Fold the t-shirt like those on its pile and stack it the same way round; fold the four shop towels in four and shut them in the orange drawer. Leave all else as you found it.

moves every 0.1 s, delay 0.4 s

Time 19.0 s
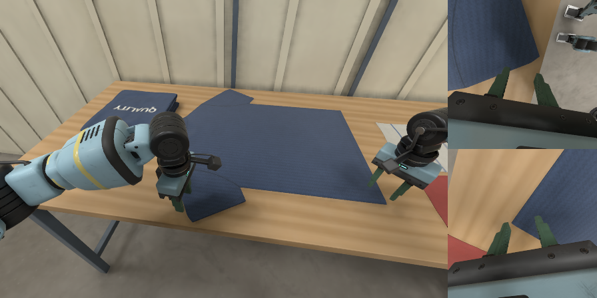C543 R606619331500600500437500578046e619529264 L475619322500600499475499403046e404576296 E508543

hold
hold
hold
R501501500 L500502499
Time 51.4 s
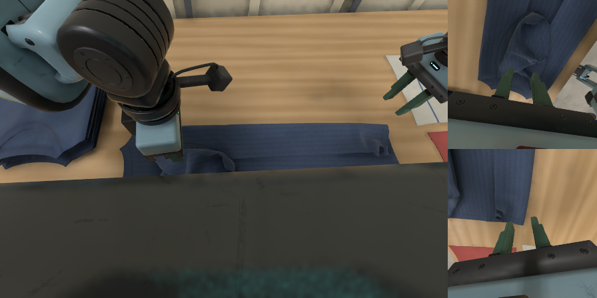C566 R592594315500600500469500595032e622492261 L479587284500600499515500401032e403543293 E497566

B487476501
B485473500
B483470500
B482467501
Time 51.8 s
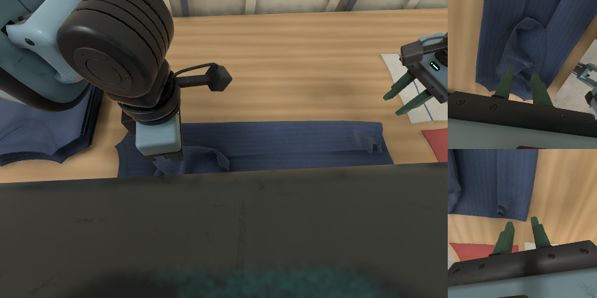C566 R592594315500600500469500595032e622492261 L479587284500600499515499401032e403543293 E497566

B481465501
B481464501
B480464501
B480463501
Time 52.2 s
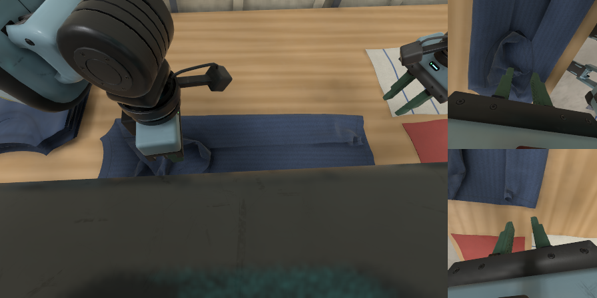C566 R592594315500600500469500595032e622492261 L479587284500600499515499401032e404543293 E497566

B480464501
B480465501
B481466501
B483468501
